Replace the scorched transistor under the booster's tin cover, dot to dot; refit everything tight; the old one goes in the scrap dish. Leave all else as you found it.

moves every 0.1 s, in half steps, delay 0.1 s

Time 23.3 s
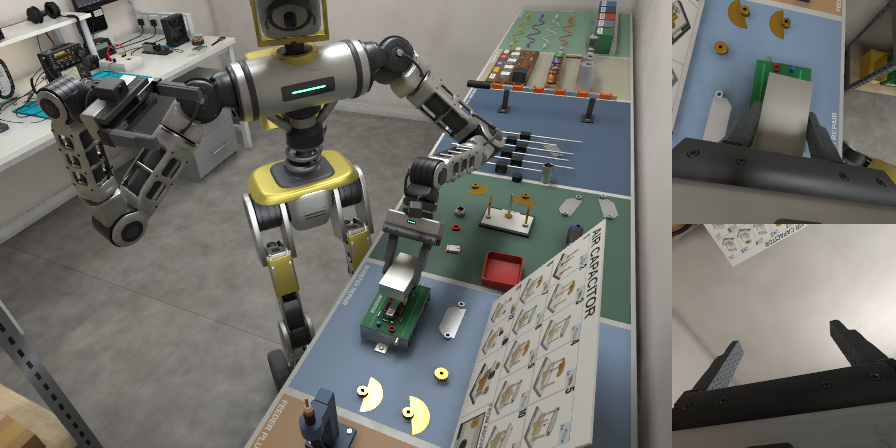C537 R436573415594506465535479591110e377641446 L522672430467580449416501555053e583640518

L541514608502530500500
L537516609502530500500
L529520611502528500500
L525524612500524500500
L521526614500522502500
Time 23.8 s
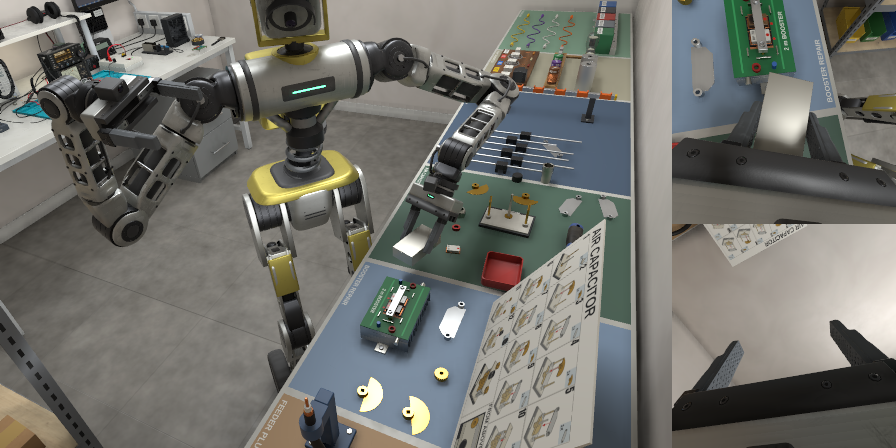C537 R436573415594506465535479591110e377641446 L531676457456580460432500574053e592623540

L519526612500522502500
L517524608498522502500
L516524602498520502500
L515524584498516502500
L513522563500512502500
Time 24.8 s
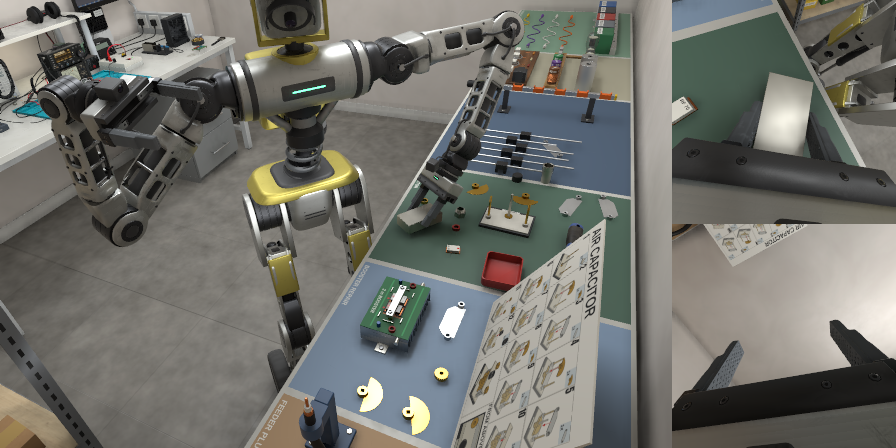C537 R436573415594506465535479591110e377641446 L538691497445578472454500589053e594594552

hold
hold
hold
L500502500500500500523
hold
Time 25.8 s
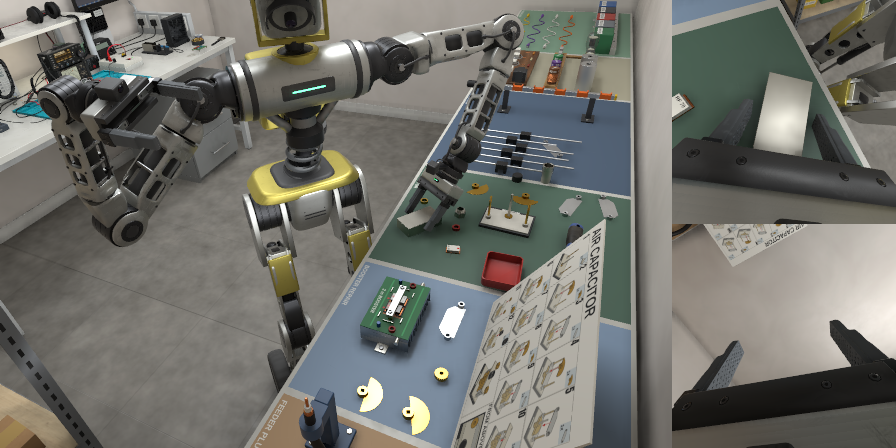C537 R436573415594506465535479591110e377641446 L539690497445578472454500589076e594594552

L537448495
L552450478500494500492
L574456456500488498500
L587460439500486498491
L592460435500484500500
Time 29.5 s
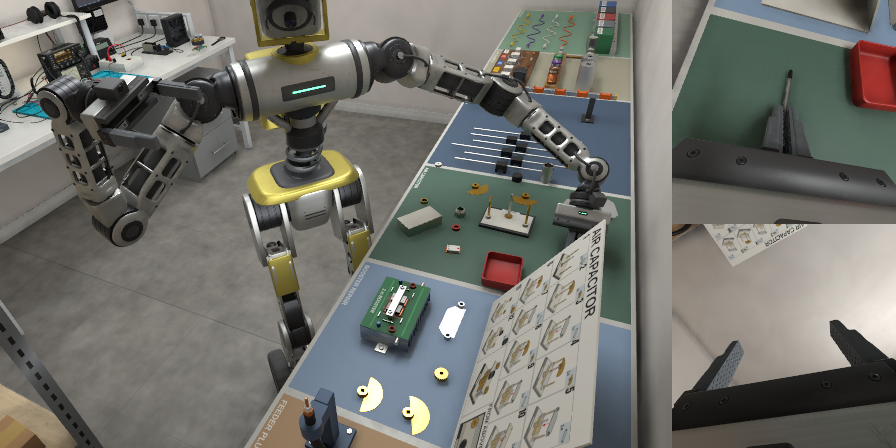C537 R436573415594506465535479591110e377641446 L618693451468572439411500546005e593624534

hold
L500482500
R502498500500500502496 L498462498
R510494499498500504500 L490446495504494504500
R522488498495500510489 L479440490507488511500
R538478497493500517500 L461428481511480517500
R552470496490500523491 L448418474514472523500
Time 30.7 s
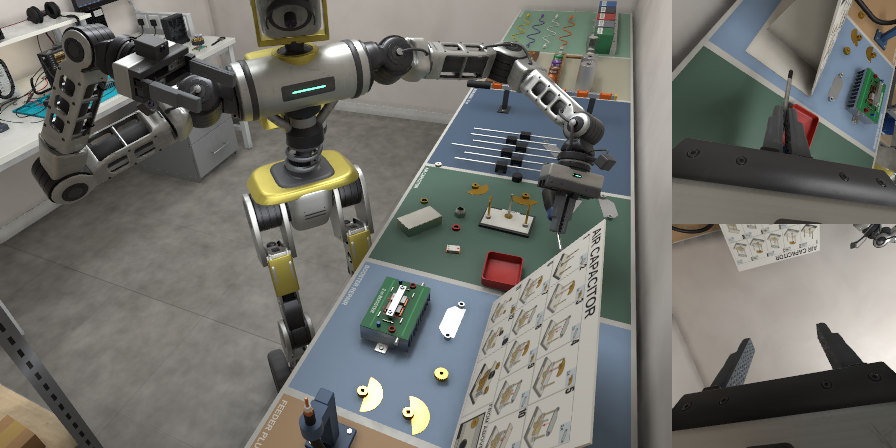C537 R454563413589528463538502593079e362603442 L600659442469575441405469511005e596606542

R532482497493498511492e545476445 L467452483511480515500
R544480500490498519500 L454438478514474519500
R558478503490498525494 L436424471518468526500
R564482507488496529500 L426420470520462528500
R561488511487494531495 L422424472520460530500
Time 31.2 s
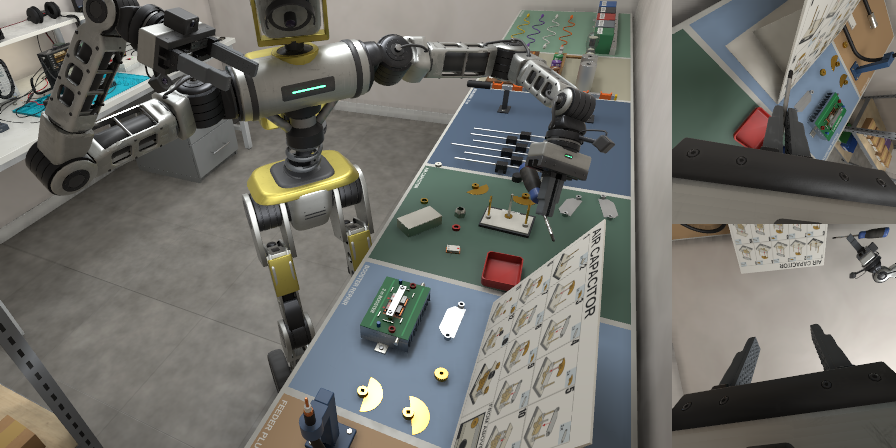C537 R466558413583541463534515593065e380592424 L587642436469577444413453483005e597606537

R559496517487494531500 L416428471520458530500e504502448
R560504521487494531497 L412432471522456530500e503500436
R560512525487492531500 L408438470522456530500
R560518529489492533500 L406444472522454530500
R558526533489490533500 L402450474522454530500
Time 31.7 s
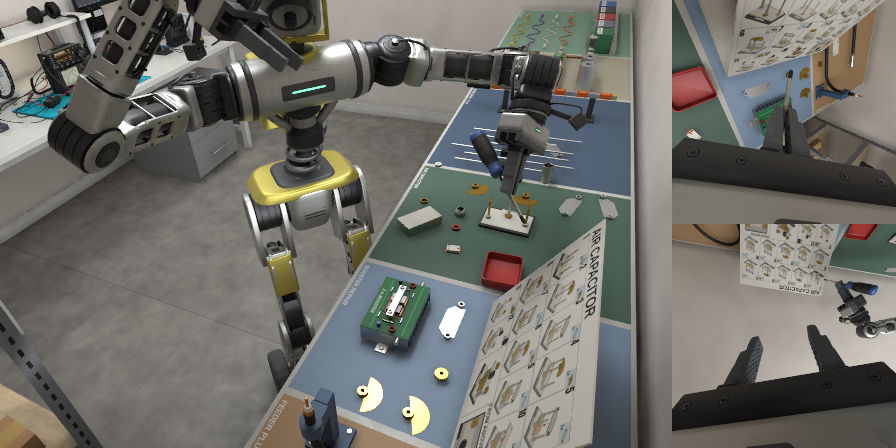C537 R483559418570560462520534592057e402576417 L563623428470579447443440443005e597606519

R557532537489488533500e562454501 L398454476521454532500
R557536541491488533500e557448509 L396458475521452532500
R555538543491488531500e555448515 L398462476522454530500
R549538540494490530500e549452518 L407468478520458526500
R541532533496490526500e549464516 L421472482516462521500
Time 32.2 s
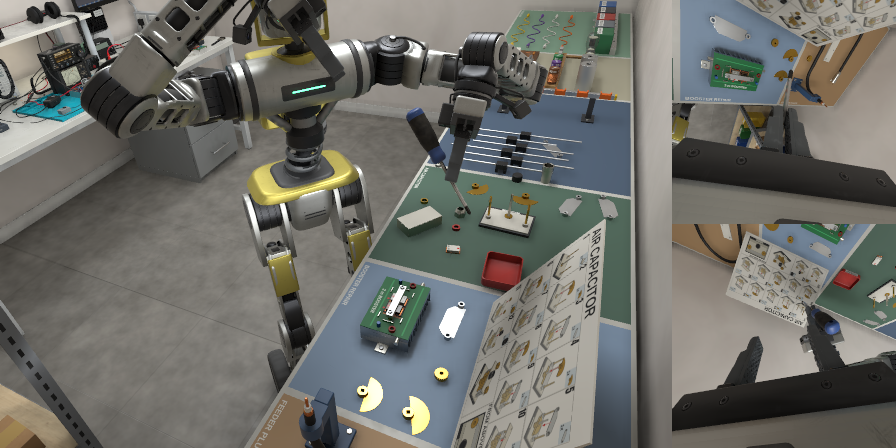C537 R499569429552577462497546589057e418563420 L535612421470582450491446416005e590602494

R530522527497492518500e539478511 L441480487511472517500
R521516518497494512500e523484510 L461486491507482511500
R509508509e509490507 L480492496505490506500
hold
R500500500 L500500500
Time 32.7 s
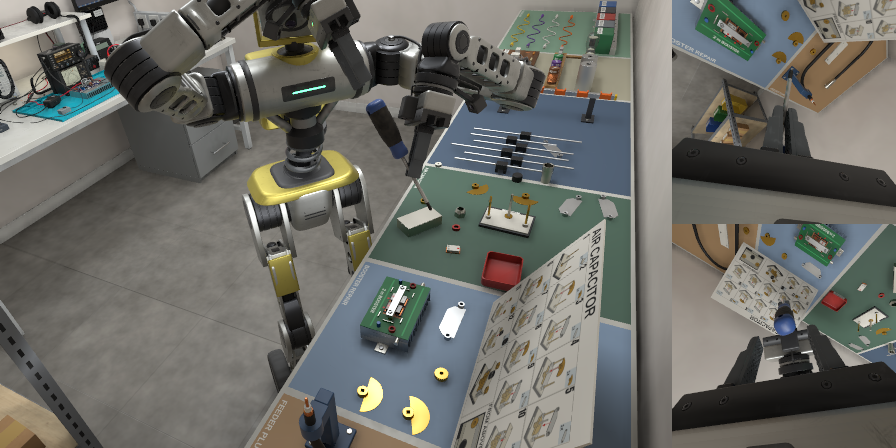C537 R505573434544582463487547587057e424559422 L523608418471583452513453412005e585600485

hold
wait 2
R509516493
R517532485
R524542480
R524546480
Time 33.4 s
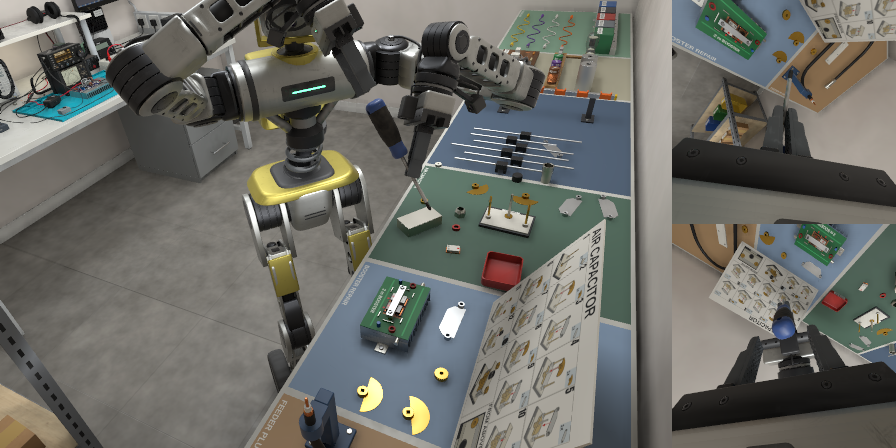C537 R507578432544582463487547587057e425562420 L523608418471583452513453412005e585600485

R522542482
R519534484
R517530485
R515528487
R513524489
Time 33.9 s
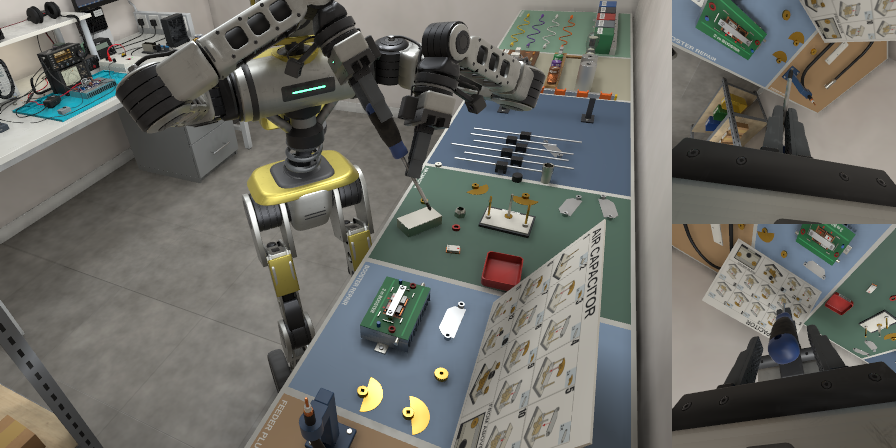C537 R513588427544582463487547587057e428567418 L523608418471583452513453412005e585600485

R511520493
R506512495
R502504498500500500460
R500500500500500500460
R498498500500500500460
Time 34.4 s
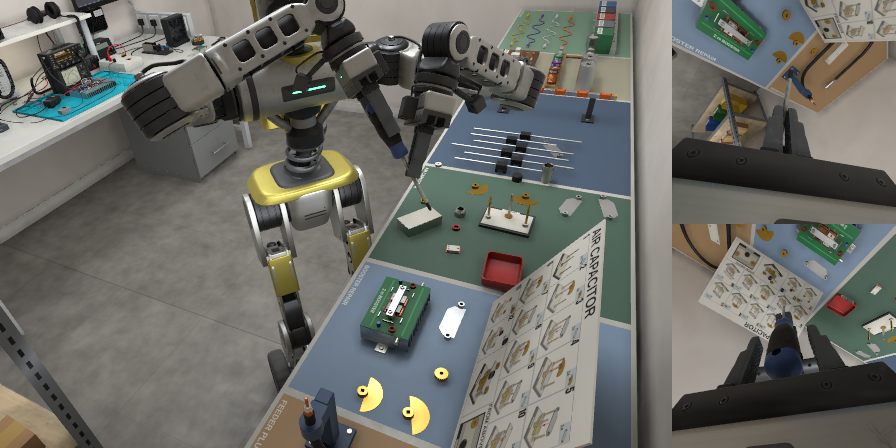C537 R515592426544582463487547587052e428569417 L523608418471583452513453412005e585600485

R500500502500500500490
R500500500500500500490
R500500500500500500490
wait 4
L500500500500500500527
hold
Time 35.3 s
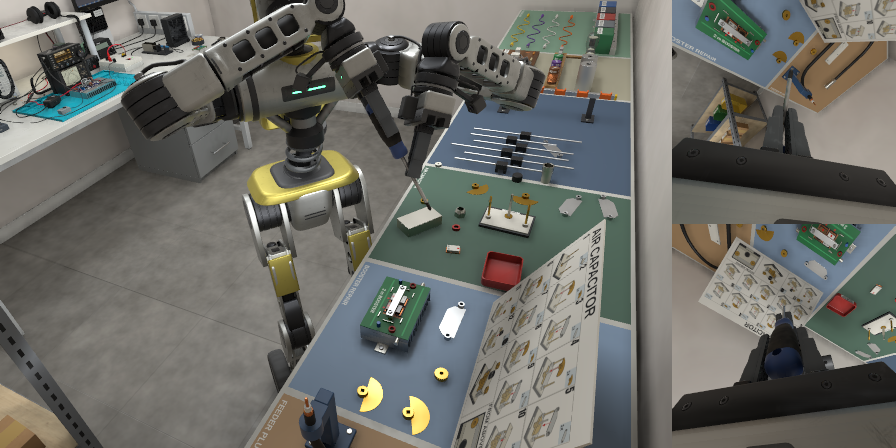C537 R515592426544582463487547587033e428569417 L523608418471583452513453412008e585600485

hold
hold
L503490506
L509472517
R500506500506508500500 L518468524495508494500
R500518500516520499500 L530480525487524483500
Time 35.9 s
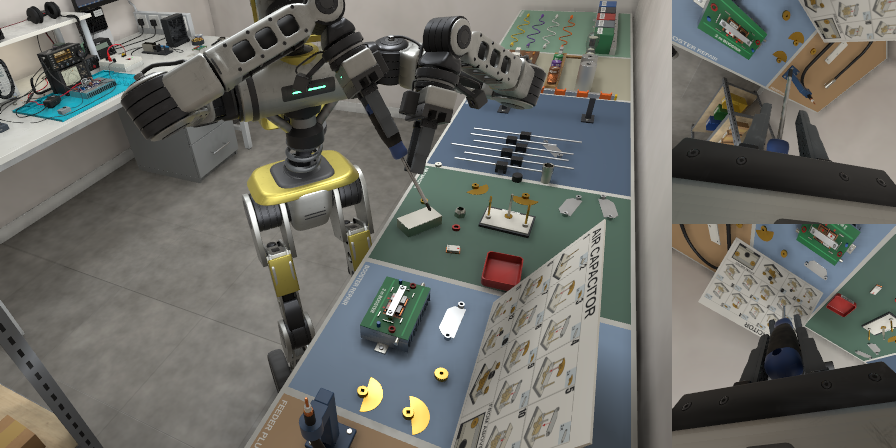C537 R515592426544582463488546588033e429569417 L524604421471583451512453413032e587598487

R502530500524532498500 L535506517482536474500
R502536498530538498500 L530534504479544468500
R502538498530542500500 L526552496477546466500
R502540500530544500500 L525558494477546464500
R504540500528544502500 L524560498477546462500
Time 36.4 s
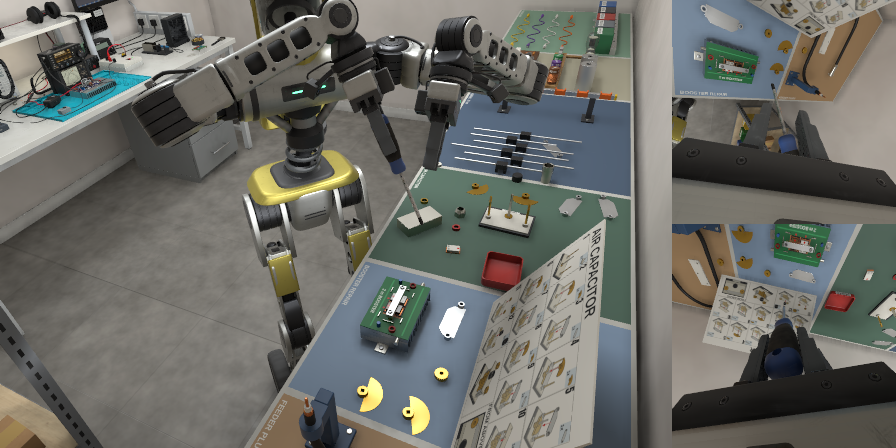C537 R515600425534589471515525596033e432572417 L532609423474580447472441424032e591602495

R504542500526544504500 L522564502477546462500
R504544500524546504500 L521570508477546462500
R506546500524548504500 L521578514479544460500
R510550501524548506500 L518586524479544460500
R514552501521546508500 L515596533479544460500
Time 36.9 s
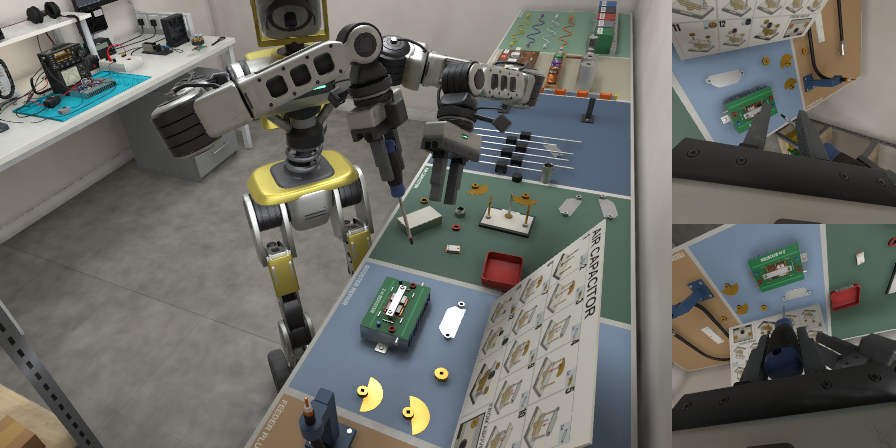C537 R516612425521596482555504583033e438578416 L538628424478577440425448460032e595610508

R516554503519546510500 L515602539479542458500e508510575
R514556503517546509500 L515602541481542458500
R514554503515546509500 L513600539483540459500
R514550503513544509500 L511596537483538460500
R512550503511536509500 L510580531485532467500
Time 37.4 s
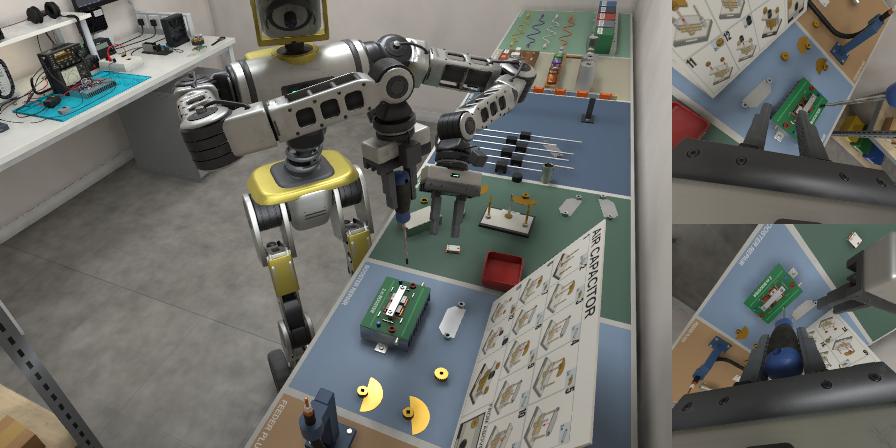C537 R521629426505600495588497547033e448586418 L542658435483573434402483507032e596614530

R508552503507526507500 L508556523490522477500
R504548500504516504500 L505534514495512486500
R502542500502506502500 L503516506
R500528500 L502504500500502498500
R500512500500500500500
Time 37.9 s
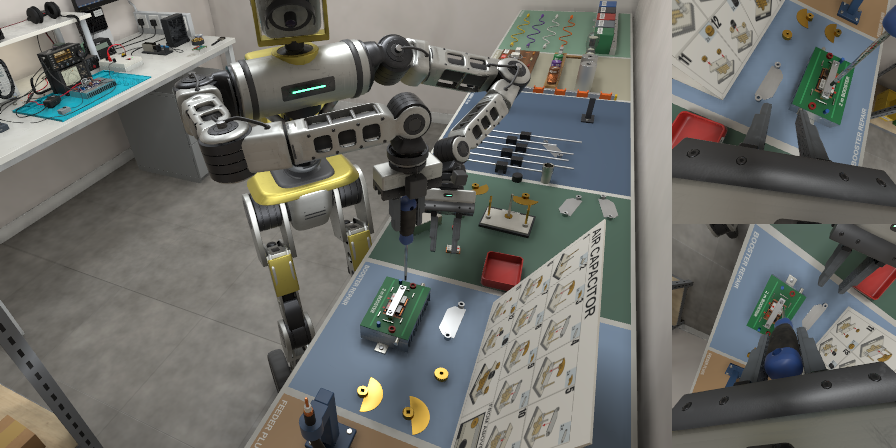C537 R522641427500600500595500531033e451591419 L544669440484571431403500522032e596615534

hold
hold
R498498502500526500500
R496498502500552500500
R494498502500562500500
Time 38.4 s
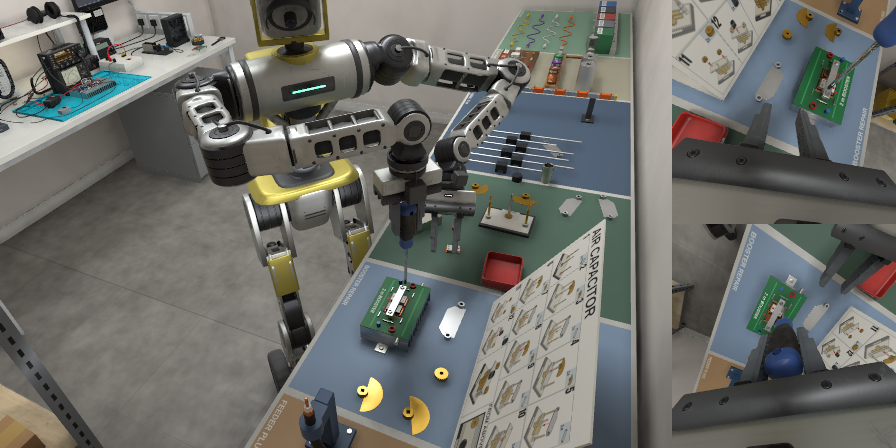C537 R522642427500600500598500518033e450592418 L544669440484571431403500523032e596615534

R494500503500562500500
R494506502500562500500
R496514500500562500500
R498518500502562500500
R500516502502558500500
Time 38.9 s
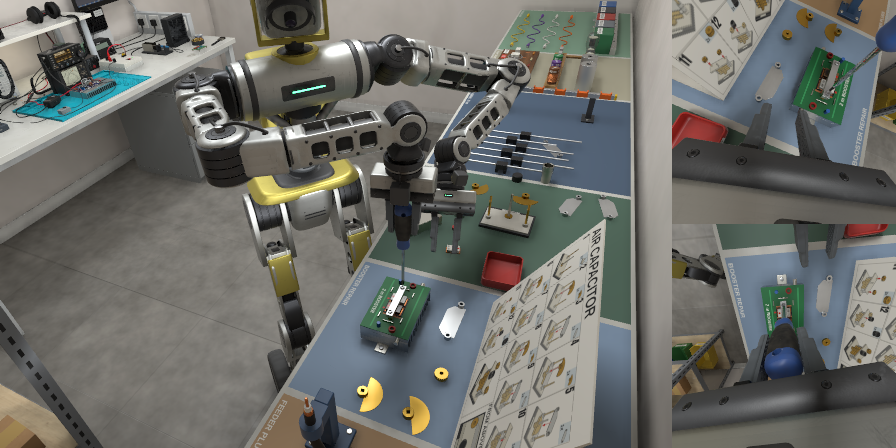C537 R520644427500600500594500465033e449592418 L544669440484571431403500523032e596615534

R502510500500536500500
hold
R500504500
R500504500
R500504500500492500500
